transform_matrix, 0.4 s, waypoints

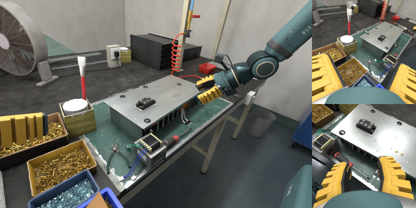R 507 -202 211, 67 38 -64, 63 -75 21, 48. L 559 300 309, 59 -73 -34, -78 -63 -2, 87. Camera 271 278 467, 58 -62 -53, -69 -72 7
right matrix: 0.403 0.627 0.667 0.507 0.541 -0.751 0.379 -0.202 0.738 0.208 -0.642 0.211; gripper: 0.048
left matrix: 0.201 -0.779 0.594 0.559 -0.275 -0.627 -0.729 0.300 0.940 -0.017 -0.340 0.309; gripper: 0.087

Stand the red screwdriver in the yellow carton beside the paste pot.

right matrix: 0.338 0.858 0.386 0.518 0.827 -0.467 0.313 -0.144 0.449 0.214 -0.868 0.193; gripper: 0.047
left matrix: 0.200 -0.779 0.594 0.559 -0.275 -0.626 -0.729 0.299 0.940 -0.017 -0.340 0.309
